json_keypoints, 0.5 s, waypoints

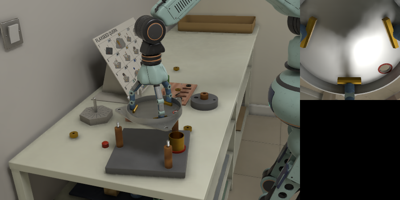R 444 412 163, -1 0 -100, -99 -13 1, 125, tips 0 -71 147, 60 35 147, -61 34 147. Base. Camera 88 1356 647, 33 -85 -41, -94 -34 -5
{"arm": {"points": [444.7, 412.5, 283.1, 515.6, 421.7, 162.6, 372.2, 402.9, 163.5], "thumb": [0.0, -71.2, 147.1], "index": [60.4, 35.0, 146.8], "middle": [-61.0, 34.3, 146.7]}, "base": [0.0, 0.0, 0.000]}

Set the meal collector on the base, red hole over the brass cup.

{"arm": {"points": [442.9, 434.3, 278.4, 506.9, 446.7, 158.5, 379.3, 423.2, 158.2], "thumb": [0.0, -32.5, 146.2], "index": [11.1, 5.5, 139.8], "middle": [-10.0, 5.3, 139.7]}}
